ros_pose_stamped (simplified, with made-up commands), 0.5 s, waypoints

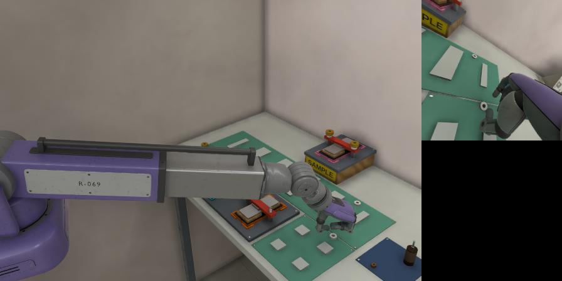R 809 -175 28, -1 0 -100, 98 -18 -1, 12, tips 17 26 104, 17 69 106, 6 36 86, -8 31 78, -18 32 70. Base. Camera 287 -789 766, 26 83 -50, 94 -34 -7
pose: {position: {x: 0.8088, y: -0.1752, z: 0.0285}, orientation: {x: -0.769, y: -0.639, z: 0.003, w: 0.002}}
gripper: {position: 0.0119}
thumb: {thumb_x: 0.0173, thumb_y: 0.0258, thumb_z: 0.1041}
index: {index_x: 0.0175, index_y: 0.0694, index_z: 0.1058}
middle: {middle_x: 0.0062, middle_y: 0.0361, middle_z: 0.0862}
ring: {ring_x: -0.0084, ring_y: 0.0309, ring_z: 0.0783}
little: {little_x: -0.0184, little_y: 0.0322, little_z: 0.0702}
base: {forward: 0.0000, left: 0.0000, turn_left: 0.000}

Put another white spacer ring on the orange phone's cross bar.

pose: {position: {x: 0.8097, y: -0.1712, z: 0.0094}, orientation: {x: -0.769, y: -0.639, z: -0.001, w: 0.002}}
gripper: {position: 0.0120}
thumb: {thumb_x: 0.0173, thumb_y: 0.0256, thumb_z: 0.1041}
index: {index_x: 0.0181, index_y: 0.0684, index_z: 0.1057}
middle: {middle_x: 0.0059, middle_y: 0.0362, middle_z: 0.0862}
ring: {ring_x: -0.0084, ring_y: 0.0309, ring_z: 0.0781}
little: {little_x: -0.0181, little_y: 0.0323, little_z: 0.0706}
